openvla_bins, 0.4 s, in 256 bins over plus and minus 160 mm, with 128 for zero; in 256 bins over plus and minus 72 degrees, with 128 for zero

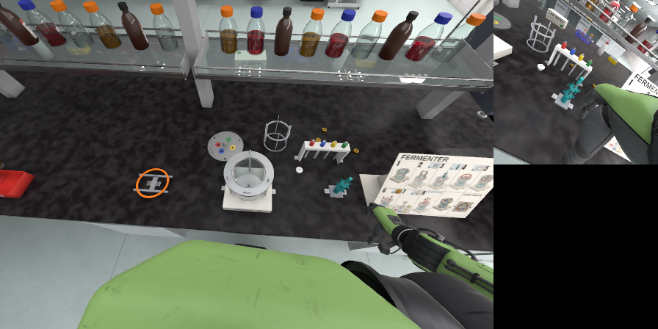R 426 209 648, 0 49 87, 13 -87 48, 93, tips 15 -12 123, 19 106 124, 4 86 123, -13 92 123. Base. Camera 1652, 0 -49 -87

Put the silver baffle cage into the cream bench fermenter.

128 128 128 128 128 128 191 128 128 128 127 128 128 130 114 102 130 108 91 128 128 128
